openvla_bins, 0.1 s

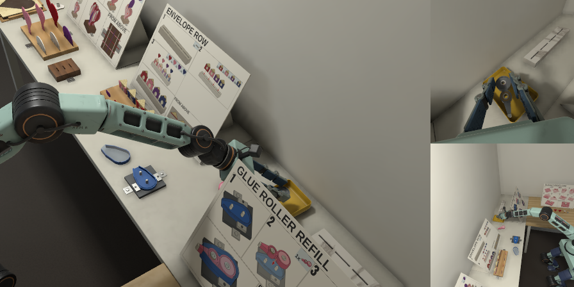R 167 115 1274, 76 42 49, 5 72 -69, 40. Camera 1055, 5 -70 -71

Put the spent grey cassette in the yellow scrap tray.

131 131 133 128 127 127 56
